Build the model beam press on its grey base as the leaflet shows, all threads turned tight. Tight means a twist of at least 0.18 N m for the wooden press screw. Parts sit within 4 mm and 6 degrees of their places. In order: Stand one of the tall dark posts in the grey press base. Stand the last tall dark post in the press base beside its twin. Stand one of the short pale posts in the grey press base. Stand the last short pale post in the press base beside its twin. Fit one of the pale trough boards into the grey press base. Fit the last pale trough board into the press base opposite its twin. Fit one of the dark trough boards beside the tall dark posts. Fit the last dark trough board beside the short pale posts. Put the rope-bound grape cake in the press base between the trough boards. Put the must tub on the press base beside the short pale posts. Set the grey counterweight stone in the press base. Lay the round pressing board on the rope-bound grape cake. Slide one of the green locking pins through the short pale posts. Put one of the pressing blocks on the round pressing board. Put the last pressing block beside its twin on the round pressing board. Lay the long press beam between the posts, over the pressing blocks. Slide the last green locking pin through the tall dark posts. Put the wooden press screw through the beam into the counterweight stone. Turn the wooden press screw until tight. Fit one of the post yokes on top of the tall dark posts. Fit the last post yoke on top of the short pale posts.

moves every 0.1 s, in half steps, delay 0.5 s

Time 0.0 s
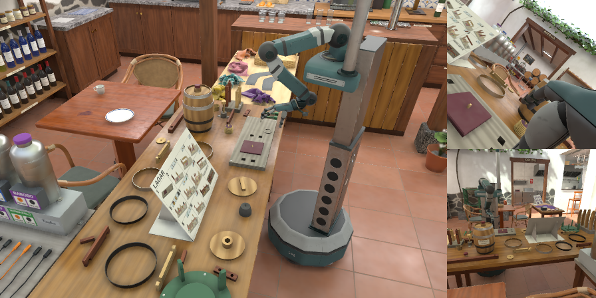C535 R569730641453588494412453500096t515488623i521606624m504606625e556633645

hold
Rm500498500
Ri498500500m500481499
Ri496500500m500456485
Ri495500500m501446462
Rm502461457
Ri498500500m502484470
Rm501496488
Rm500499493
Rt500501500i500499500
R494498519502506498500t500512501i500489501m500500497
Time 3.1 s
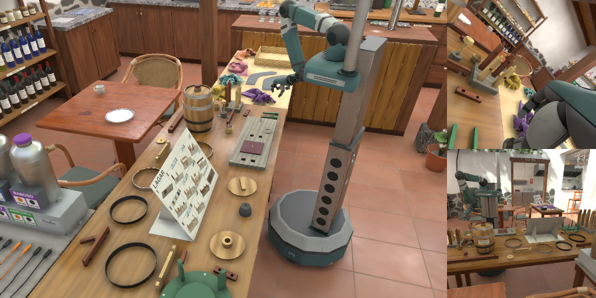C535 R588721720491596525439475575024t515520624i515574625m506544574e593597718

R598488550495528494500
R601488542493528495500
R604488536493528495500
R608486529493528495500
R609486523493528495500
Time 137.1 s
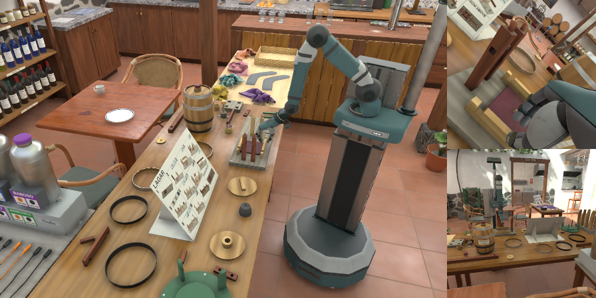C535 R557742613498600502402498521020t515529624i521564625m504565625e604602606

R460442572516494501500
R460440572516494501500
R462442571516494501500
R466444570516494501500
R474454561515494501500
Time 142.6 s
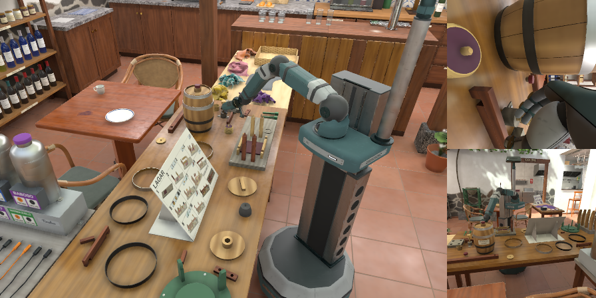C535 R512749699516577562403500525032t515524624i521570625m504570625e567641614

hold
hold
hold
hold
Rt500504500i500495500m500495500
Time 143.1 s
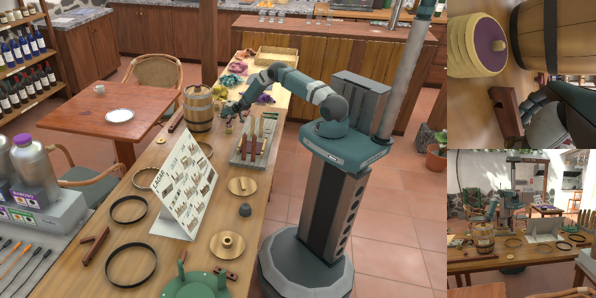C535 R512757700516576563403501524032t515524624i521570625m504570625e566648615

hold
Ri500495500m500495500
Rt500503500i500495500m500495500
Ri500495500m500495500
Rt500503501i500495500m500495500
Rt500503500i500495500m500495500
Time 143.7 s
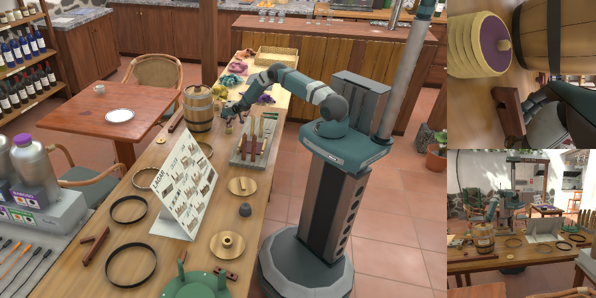C535 R512757699516576563403501524025t515526624i521567625m504567625e566648615

Rt500504500i500495500m500495500
Rt500505500i500495500m500495500
Ri500494500m500495500
Rt500503499i500497499m500499499
Rt501511497i499493497m500497498
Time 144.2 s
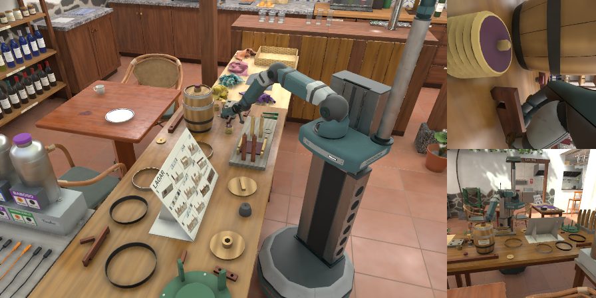C535 R512757699516576563403501524014t515530624i521559626m504559625e566648615

Rt502518493i499490495m500495497
Rt502520493i499488495m500494497
R500498500t502520493i499487495m500492497
R500484500
R500468500
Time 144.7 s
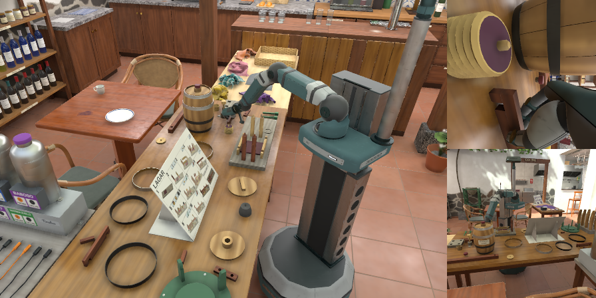C535 R512757699516576563403501524008t515532625i521555626m504556625e566648615

R502446499
R500426500
R500408500
R500396500
R503392501
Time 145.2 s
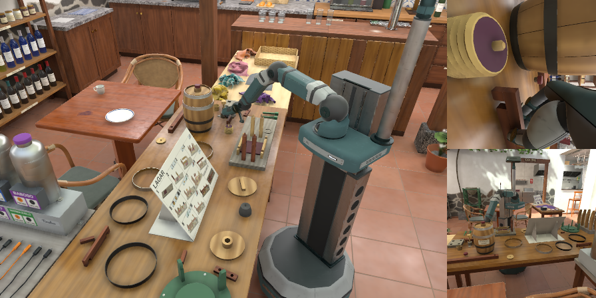C535 R512754699516576563403500524007t515534624i521555626m504555626e566645615

R503392501
R501394502
R500394500
R500392500
R499394498
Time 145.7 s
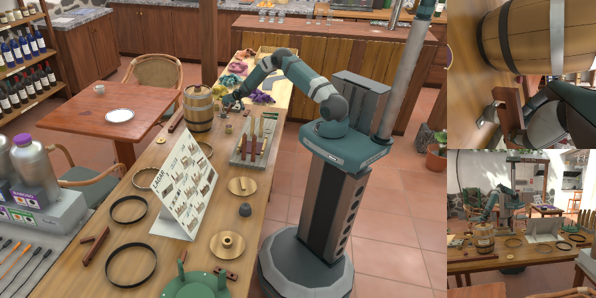C535 R512729699516576563403500524007t515534624i521555626m504555626e569626610

R488404484493502504500
R475420464487504505500
R461450439478506506500
R450482420472508507500
R449504414469508506500
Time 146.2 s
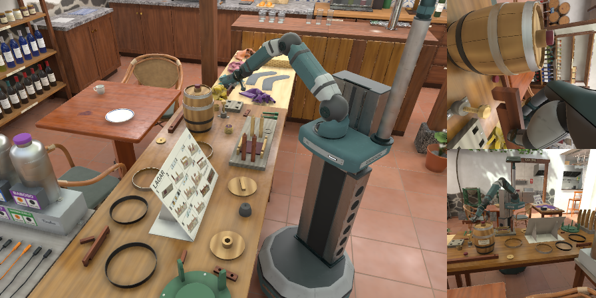C535 R512700699516576563403500524007t515534624i521555626m504555626e575609602

R452514410470510503500
R455516408470510503500
R458516404471512502500
R461516402470512501500
R465516401471514498500
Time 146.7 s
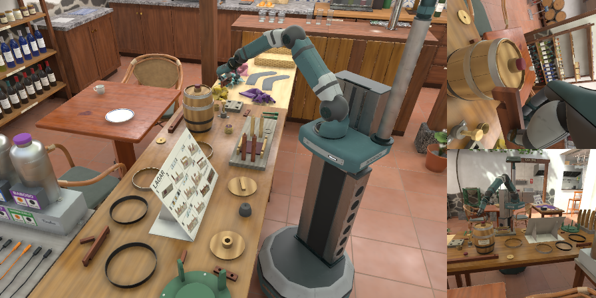C535 R501690681514588544404501529007t515534624i521555626m504555626e574601593

R468514401471514498500
R471512399473516497500
R475510399474516494500
R480508399475516491500
R483506397475518491500
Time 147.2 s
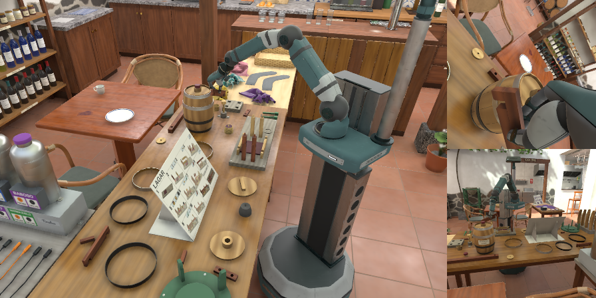C535 R491694655517597517408509539007t515534624i521555626m504555626e569599586

R487506395475520489500t501519493m501493496
R491504395477520488500
R494502396479520487500
R499502393480522484500
R503500395480522481500
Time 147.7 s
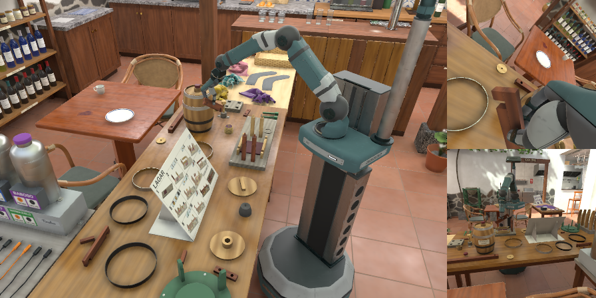C535 R485697626523597490416525549007t515534624i521555626m504555626e565598578

R508498397485522481500
R512498395487524480500
R517496396487524477500
R521494399491524475500
R525492401494526473500
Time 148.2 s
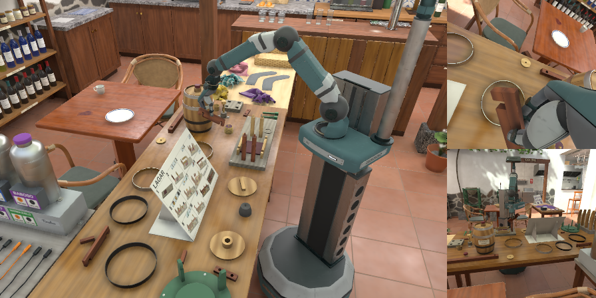C535 R485698597531589466432546557007t515534624i521555626m504555625e562596569

R529490405496526472500
R533490408499524473500
R538488412503524473500
R541486417505524472500
R542486424509524472500
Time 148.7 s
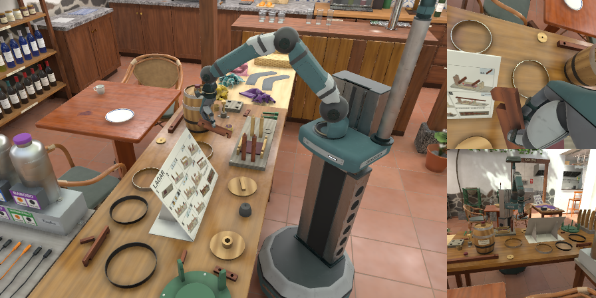C535 R490696568539577449458564565007t515534624i521555626m504555625e561594559

R545486429512524473500
R548484434513522474500
R548482439516520475500
R548480443519520476500
R551480448521518477500
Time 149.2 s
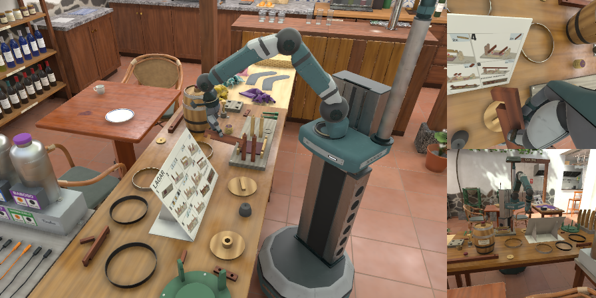C535 R501692543544569442492567574007t515534624i521555626m504555625e561593549

R551480453524518477500
R551478455525516479500
R551476460526514481500
R551474464529514482500
R549474468530512483500
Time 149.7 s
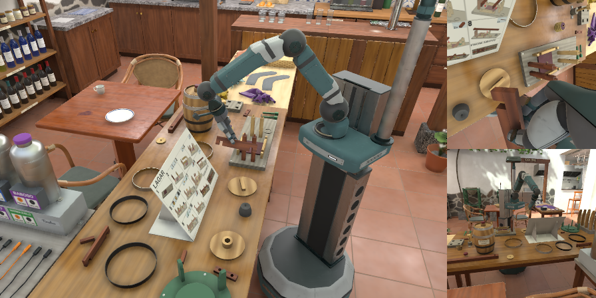C535 R515688526548568445521552583007t515534624i521555626m504555625e564591540

R548474471531510485500
R545474475531510485500
R538478481526508490500
R527484487519504494500
R515490494510502494500
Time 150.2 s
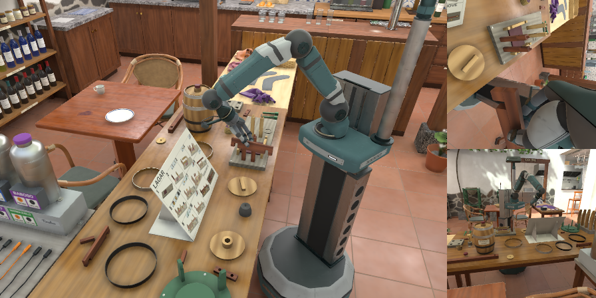C535 R529681515553573457540524589007t515534624i521555626m504555625e567589532

hold
hold
hold
hold
B498500500
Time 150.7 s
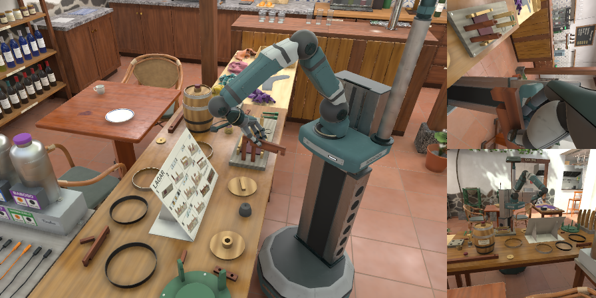C535 R539676510557576470546501589007t515534624i521555626m504555625e570589528

B490500500
B480500500
B469500500
B459500499
B451500499
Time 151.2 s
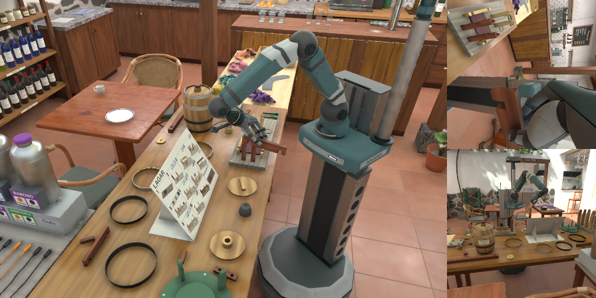C535 R539676511558576470546500589007t515534624i521555626m504555625e570589528

B445500499
B439500500
B435500500
B434500500
B434500500
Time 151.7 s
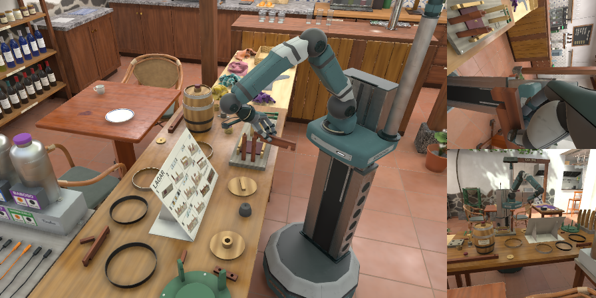C535 R553676521558576470546500589007t515534624i521555626m504555625e584589539

B436500500
R500500500 B439500499
B444500499
B451500500
B460500500
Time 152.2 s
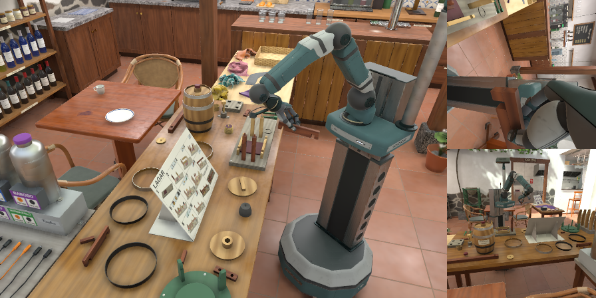C535 R582676543558576469546500589007t515534624i521555626m504555625e613589560

B469500500
B478500500
B489500500
B497500497
B501500489
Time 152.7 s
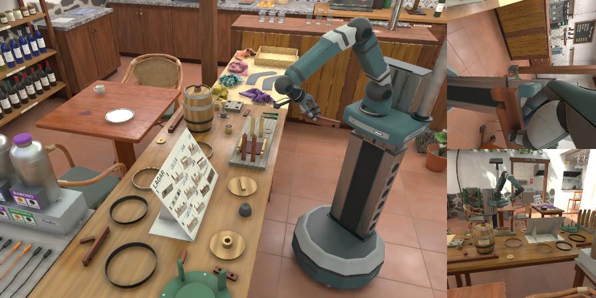C535 R605676560557576469547501588007t515534624i521555626m504555625e636589577

B501500478
B500500468
B499500458
R499500503 B500500449
B500500441
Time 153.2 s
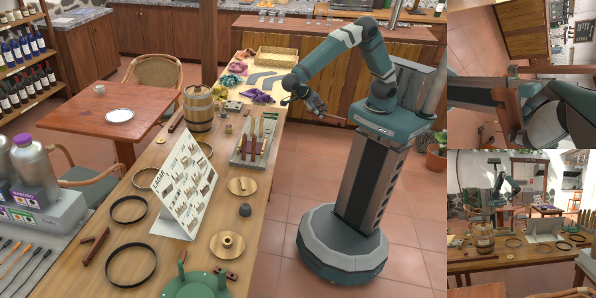C535 R609676564557576469548500588007t515534624i521555626m504555625e640589581

B500500434
B500500428
B500500425
B500500422
B500500421
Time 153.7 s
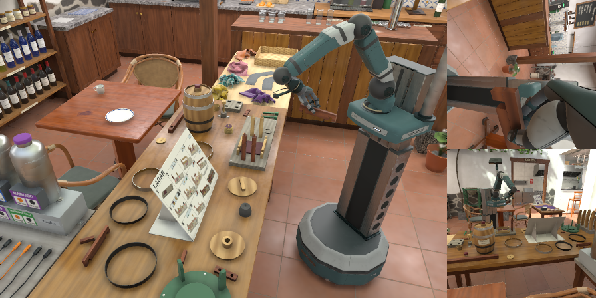C535 R603676580551576459562500578007t515534624i521555626m504555625e637589592

B500500421
B500500424
B500500427
B500500432
B500500438
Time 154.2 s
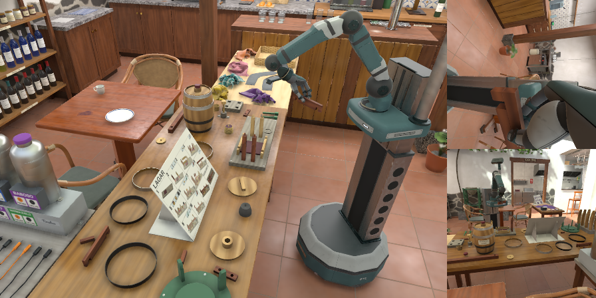C535 R599676609537576446582501557007t515534624i521555626m504555625e635589610

R500500500502500501500 B500500446
B500500455
B500500464
B500500474
B500500485
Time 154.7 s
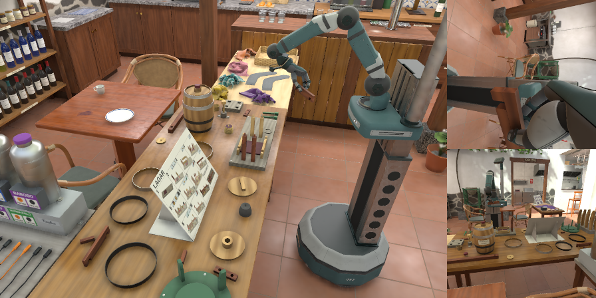C535 R603676635521576438594501533007t515534624i521555626m504555625e638589627

R498498498 B501500495
B506500500
B515500501
B525500500
B534500500
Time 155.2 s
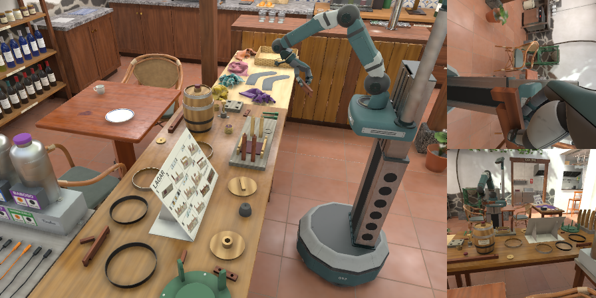C535 R607676647513576437598501521007t515534624i521555626m504555625e641589634

B542500499
B549500499
B555500499
B560500499
B564500499
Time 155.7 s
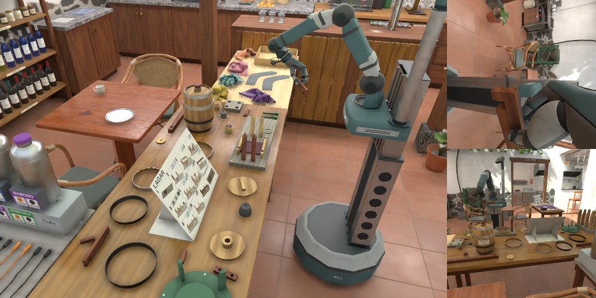C535 R598676649513576437598501521007t515534624i521555626m504555625e631589636

B567500499
B568500499
B568500499
B567500499
B564500499
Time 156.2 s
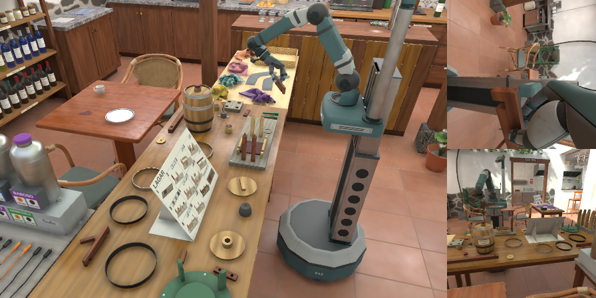C535 R568676656513576437598501521007t515534624i521555626m504555625e601589643

B561500499
B555500499
B549500499
B541500499
B533500499
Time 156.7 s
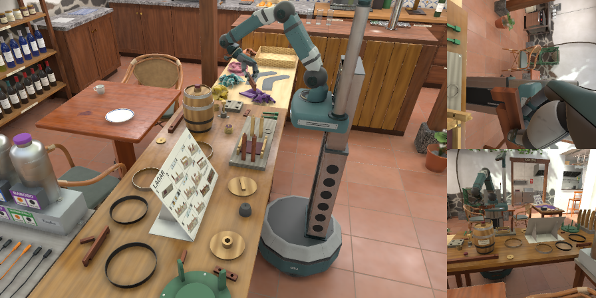C535 R532676665513576437598500521007t515534624i521555626m504555625e566589652

B525500499
B515500500
B506500500
hold
hold
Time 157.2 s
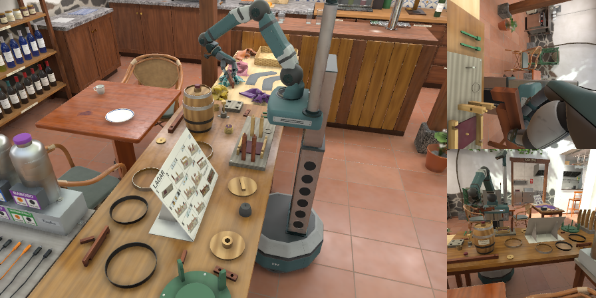C535 R507676672513576437598500520007t515534624i521555626m504555625e541589659

hold
hold
R495522469500490500500
R493544436498478500500
R494556418498474500500
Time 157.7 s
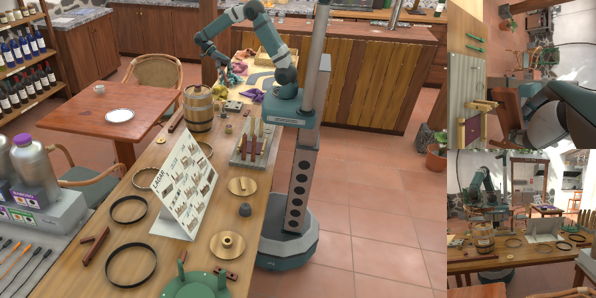C535 R504676673513576437598501520007t515534624i521555626m504555625e537589660

R499558416500472502500
R504558419498472502500
R510558421498472502500
R512560423498472502500
R518562424498470500500
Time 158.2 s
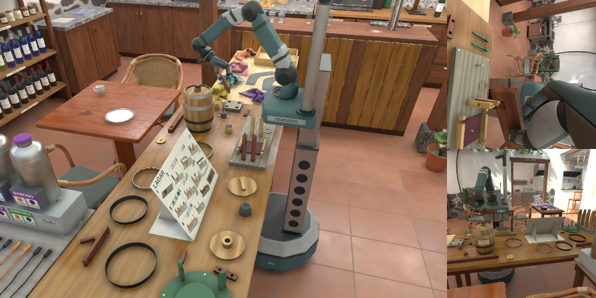C535 R503684661521576438594500533007t515534624i521555626m504555625e533590654

R524562425498470500500
R527562428498470502500
R531562430498470502500
R537564431498470500500
R542562436498470500500
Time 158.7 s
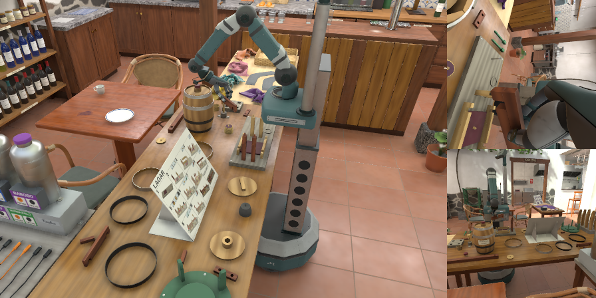C535 R507701639538575446581501558007t515534624i521555626m504555625e526593642

R544562437498468500500
R547562439498468500500
R550560446498468502500
R547550456498472502500
R539540464498476500500
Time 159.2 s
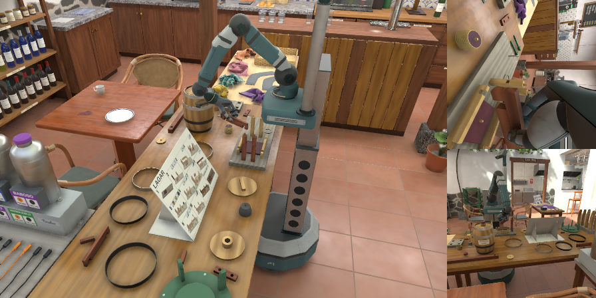C535 R517718620552574458561502579007t515534624i521555626m504555625e519600625

R529530475500482500500
R521520484500488500500
R511510494
hold
hold
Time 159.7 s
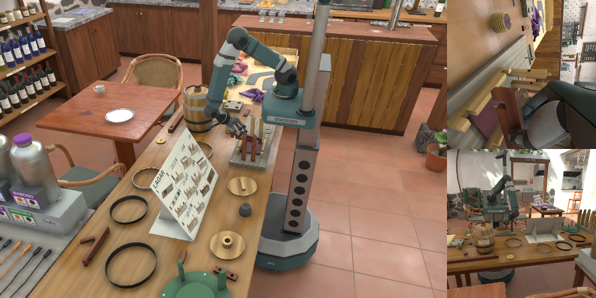C535 R530733606563573473536503593007t515534624i521555626m504555625e518608606

R500498500
B501500500
B508500499
R500500500498500500500 B519500498
B524500497
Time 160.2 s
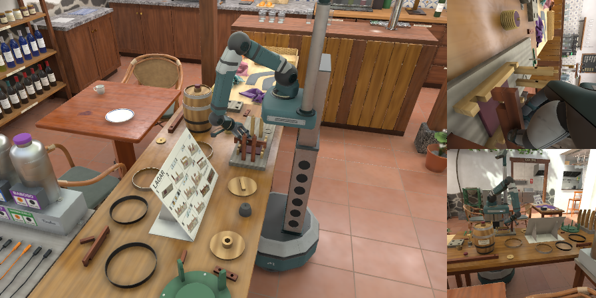C535 R533736604564573477531503595007t515534624i521555626m504555625e518610602

B518500498
hold
R506498499
hold
R498500500500500500500
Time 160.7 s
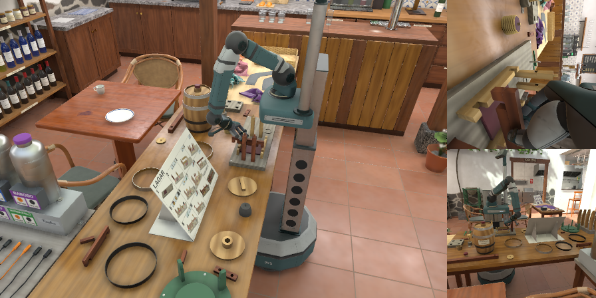C535 R526736606564573477531503595007t515534624i521555626m504555625e512610604

hold
hold
hold
hold
R519504493502494500500
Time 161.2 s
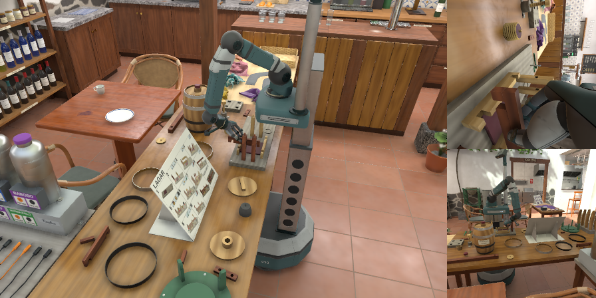C535 R524736606564573477531503595007t515534624i521555626m504555625e510610604

R537508484504486503500
R539512485504486503500
R530514491504490503500
R519516497502494500500
R508518499
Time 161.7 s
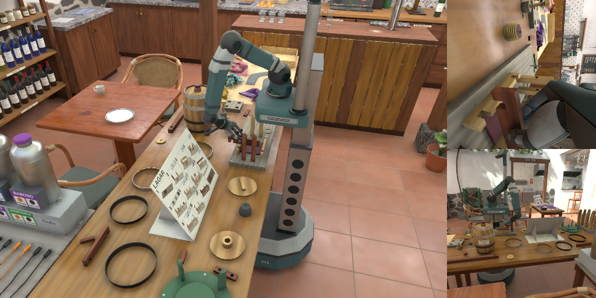C535 R526737606564574478529503596007t515534624i521555626m504555625e511610603

R502512500500500500500
R500502500
hold
hold
R500500500
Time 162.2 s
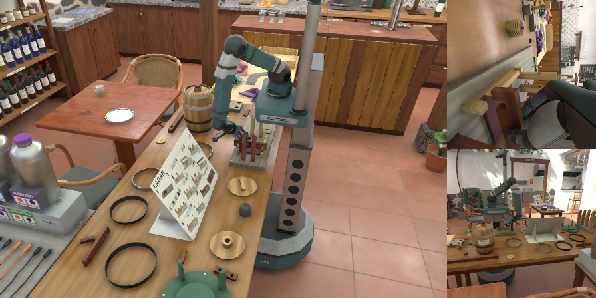C535 R533741603564575486521501598007t515534624i521555626m504555625e514613595

R500500498502502502500
R502502498506502503500
R502504498
R500508500
R500510500
R500512500
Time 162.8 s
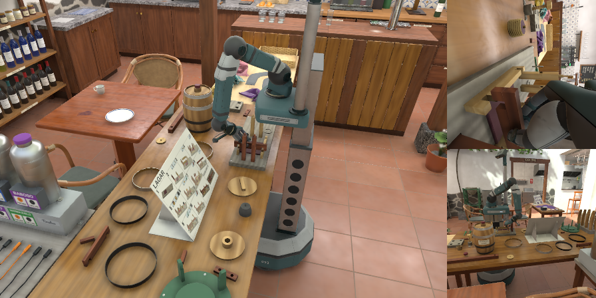C535 R533741603564575486521500598007t515534624i521555626m504555625e514613595

R500512500
R500510500
R500510500
R500510500
R500510500
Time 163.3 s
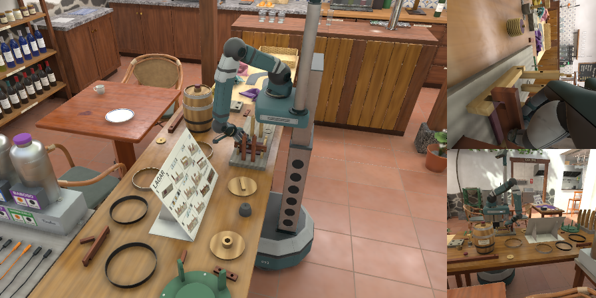C535 R533743603563576487522498598007t515534624i521555626m504555625e514615594

R500510500
R500512500
R500512500
R500510500
R500510500
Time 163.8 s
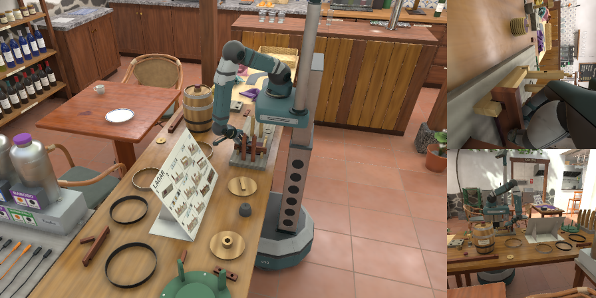C535 R533746603563576487521498598007t515534624i521555626m504555625e512618593

R500512500
R500498500
hold
hold
hold
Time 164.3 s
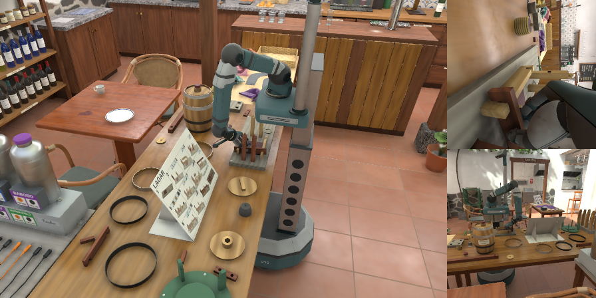C535 R533749603563576487521498598006t515534624i521555626m504555625e511620592

hold
hold
R500498500
hold
R500498500
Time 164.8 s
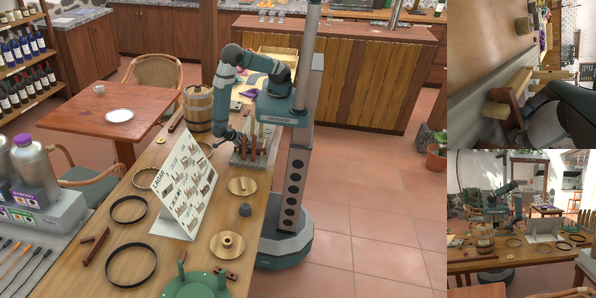C535 R533749603563576487522498598007t515534624i521555626m504555625e511620592

R500498502
R498500502
R498504500
R500504500
R500504500
hold
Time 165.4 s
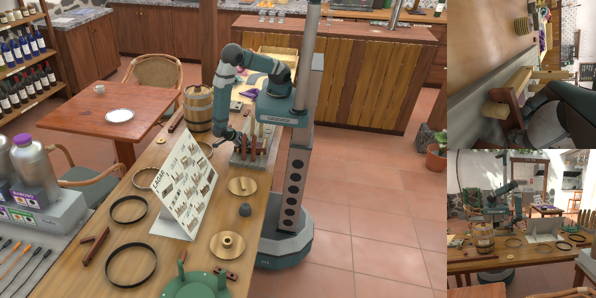C535 R533749603563576487522499598007t515534624i521555626m504556625e511620592

R500504502
hold
hold
Rt503518494i499486494
hold
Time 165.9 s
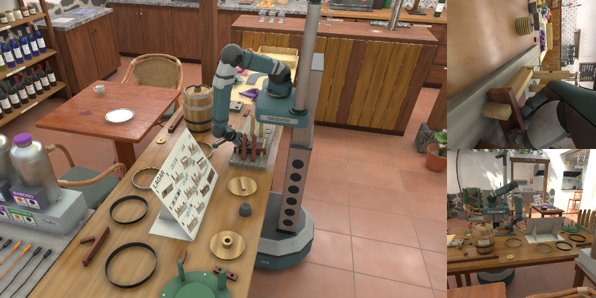C535 R533750603563576487522499598007t515534624i521555626m504556625e511621592

hold
R500500500
R500502498
R502504498
R502506500
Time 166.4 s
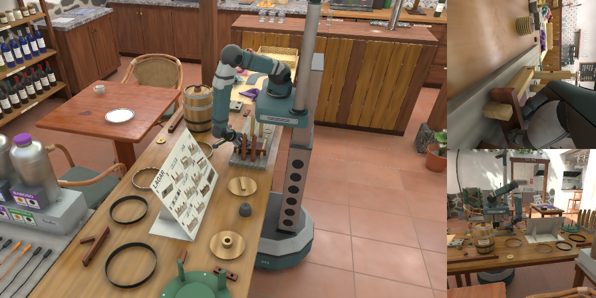C535 R533750603563576487522499598007t515534624i520555625m504555625e511621592

hold
R500504500
hold
hold
hold
